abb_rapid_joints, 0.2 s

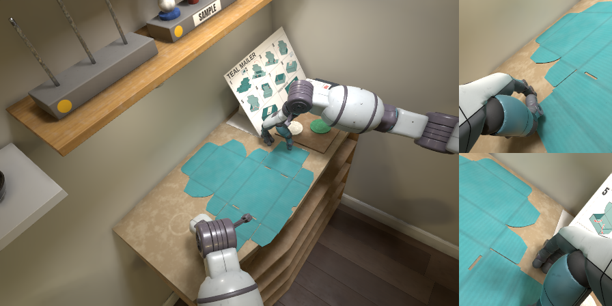R joints 80 30 -44 81 43 -84 25, 868 -188 889, -19 -3 -98, 97 12 -20, 69, tips 21 13 153, 30 102 155, 6 103 154. L joints 62 40 -31 103 36 -82 30, 779 265 875, -4 0 -100, -100 5 4, 0, tips 44 -96 117, 40 -138 149, 7 -50 80. Torso joints 448. Base. Camera 381 412 1722, 54 -39 -74, -70 -70 -14
T_ROB_R: MoveAbsJ [80.0,29.8,-44.2,81.4,42.9,-83.9,24.8], vmax, fine, tool0;
T_ROB_R: g_MoveTo 69.2;
T_ROB_R: Set_thumb [21.3,13.0,153.2];
T_ROB_R: Set_index [29.8,102.1,154.7];
T_ROB_R: Set_middle [5.9,103.2,154.5];
T_ROB_L: MoveAbsJ [61.6,39.6,-30.6,102.8,35.6,-81.7,29.6], vmax, fine, tool0;
T_ROB_L: g_MoveTo 0.0;
T_ROB_L: Set_thumb [43.9,-95.6,116.8];
T_ROB_L: Set_index [40.4,-137.5,148.9];
T_ROB_L: Set_middle [7.5,-50.4,80.4];
Set_torso [448.5];
Set_base [0.0,0.0,0.0];

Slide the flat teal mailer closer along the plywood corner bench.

T_ROB_R: MoveAbsJ [80.3,29.5,-44.6,80.4,43.2,-84.7,24.4], vmax, fine, tool0;
T_ROB_R: g_MoveTo 70.5;
T_ROB_R: Set_thumb [21.6,13.2,153.5];
T_ROB_R: Set_index [30.4,104.4,155.2];
T_ROB_R: Set_middle [5.9,103.4,154.5];
T_ROB_L: MoveAbsJ [62.3,39.2,-31.1,101.8,36.0,-82.9,29.2], vmax, fine, tool0;
T_ROB_L: Set_thumb [43.8,-95.5,116.8];
T_ROB_L: Set_index [40.4,-135.5,149.3];
T_ROB_L: Set_middle [7.5,-50.0,80.5];
Set_torso [447.6];
Set_base [0.1,0.0,0.0];
